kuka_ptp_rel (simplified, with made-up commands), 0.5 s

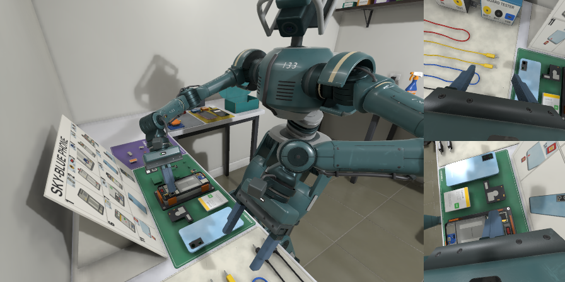R joints 69 12 -72 62 -88 66 -49, 561 48 53, 1 58 -82, 100 0 1, 0. L joints 66 71 -75 114 -126 61 50, 513 327 83, 57 0 -83, 0 -100 1, 81. Torso joints 353. Base. Camera 696 536 454, -45 -77 -45, -86 51 -2

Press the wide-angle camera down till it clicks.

R: PTP_REL {A1 -0.69, A2 -0.26, A3 -0.18, A4 -0.83, A5 -0.12, A6 -0.60, A7 -0.86}
R: GRIP(0.4)
L: PTP_REL {A1 0.00, A2 -0.06, A3 -0.01, A4 -0.09, A5 0.02, A6 -0.01, A7 -0.04}
